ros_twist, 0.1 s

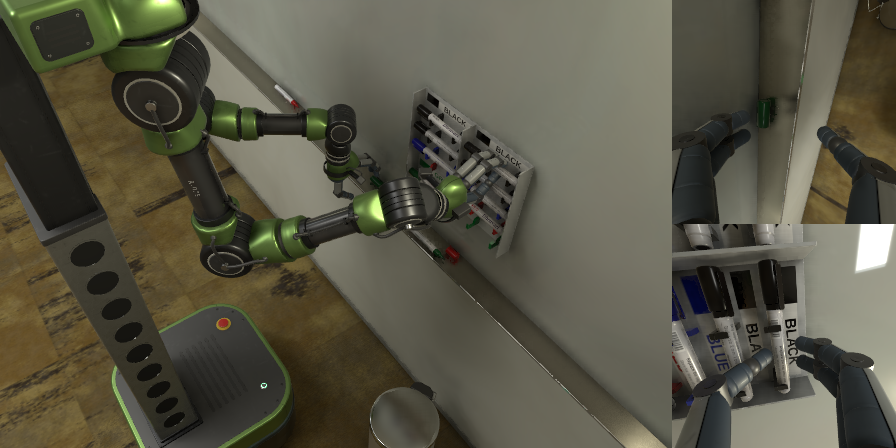R 599 -443 353, 99 0 11, -11 -1 99, 25, tips 0 -22 145, 12 20 146, -12 20 147. L 562 -64 34, 54 0 -84, -84 -1 -54, 73, tips 0 46 146, 12 -45 147, -12 -44 146. Base. Camera -117 -976 1153, 36 56 -75, 83 -56 -2

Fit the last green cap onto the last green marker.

right_twist: {linear: {x: -0.079, y: -0.001, z: 0.004}, angular: {x: 0.00, y: 0.00, z: 0.00}}
right_gripper: {position: 0.025}
right_thumb: {thumb_x: 0.000, thumb_y: 0.000, thumb_z: 0.000}
right_index: {index_x: 0.000, index_y: 0.000, index_z: 0.000}
right_middle: {middle_x: 0.000, middle_y: 0.000, middle_z: 0.000}
left_twist: {linear: {x: 0.000, y: 0.000, z: 0.000}, angular: {x: 0.00, y: 0.00, z: 0.00}}
left_gripper: {position: 0.074}
left_thumb: {thumb_x: 0.000, thumb_y: 0.000, thumb_z: 0.000}
left_index: {index_x: 0.000, index_y: 0.000, index_z: 0.000}
left_middle: {middle_x: 0.000, middle_y: 0.000, middle_z: 0.000}
cmd_vel: {linear: {x: 0.000, y: 0.000}, angular: {z: 0.00}}
